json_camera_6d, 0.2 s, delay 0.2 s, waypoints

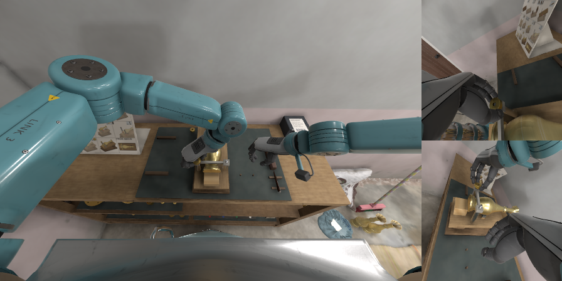R 172 72 506, 0 61 79, -76 -52 40, 16, tips 16 31 124, 24 62 125, 7 62 125. L -50 69 499, 0 47 88, 90 -39 20, 27, tips 16 -26 125, 24 -67 125, 6 -69 125. Base. Head 0 52. Camera 645, 0 -61 -79
{"right": {"position": [0.172, 0.072, 0.506], "rotation": [-0.651, 0.599, -0.467, -0.759, -0.517, 0.395], "gripper": 0.016, "thumb": [0.016, 0.031, 0.124], "index": [0.024, 0.062, 0.125], "middle": [0.007, 0.062, 0.125]}, "left": {"position": [-0.050, 0.069, 0.499], "rotation": [-0.436, -0.794, 0.424, 0.900, -0.386, 0.203], "gripper": 0.027, "thumb": [0.016, -0.026, 0.125], "index": [0.024, -0.067, 0.125], "middle": [0.006, -0.069, 0.125]}, "base": [0.000, 0.000, 0.000], "head": [-0.001, 0.909]}

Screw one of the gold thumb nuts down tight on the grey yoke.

{"right": {"position": [0.172, 0.072, 0.506], "rotation": [-0.657, 0.594, -0.464, -0.754, -0.522, 0.399], "gripper": 0.016, "thumb": [0.015, 0.030, 0.124], "index": [0.024, 0.062, 0.125], "middle": [0.007, 0.062, 0.125]}, "left": {"position": [-0.052, 0.069, 0.499], "rotation": [-0.950, -0.274, 0.152, 0.313, -0.842, 0.440], "gripper": 0.032, "thumb": [0.015, -0.024, 0.125], "index": [0.024, -0.069, 0.125], "middle": [0.006, -0.071, 0.126]}, "base": [0.000, 0.000, 0.000], "head": [-0.004, 0.902]}
